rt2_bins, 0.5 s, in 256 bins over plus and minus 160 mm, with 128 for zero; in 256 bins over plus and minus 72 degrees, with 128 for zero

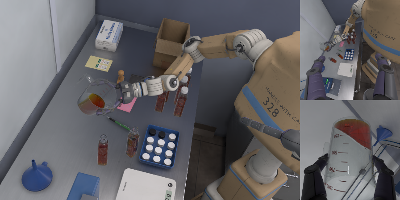R 505 -529 1133, 93 -33 -17, 21 85 -49, 104, tips 0 -59 148, 0 62 148. L 321 49 1488, -30 -76 -58, -81 52 -26, 126, tips 0 75 146, 0 -74 147. Camera 908 251 2063, -46 -52 -72, -83 54 13

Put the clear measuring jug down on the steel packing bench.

0 165 81 140 156 137 132 74 128 128 128 128 128 128 128 128 128 128 128 128 0 128 128 128 128 128 128
